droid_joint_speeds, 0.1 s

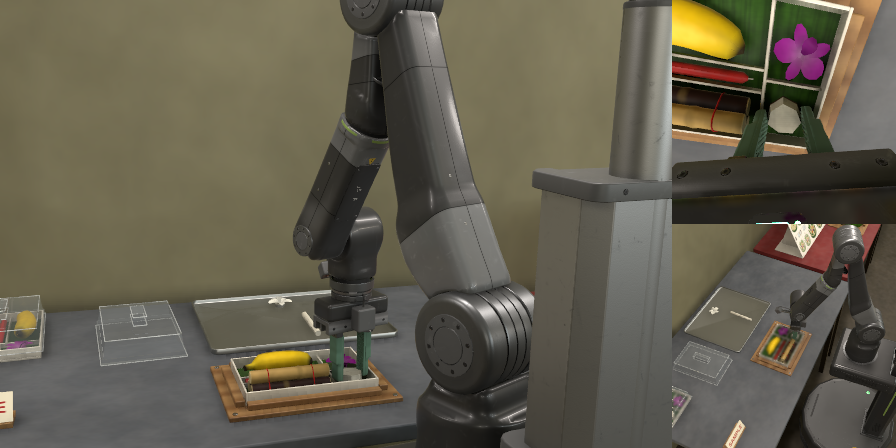R joints -19 30 120 0 30 8, 371 38 34, 0 0 -100, 19 -98 0, 36. Torso joints 456. Base. Camera -664 474 504, 91 -36 -20, -36 -93 2

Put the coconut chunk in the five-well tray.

[0.00, 0.00, 0.00, 0.00, 0.00, 0.00, 0.54, 0.000, 0.000, 0.000, 0.00]
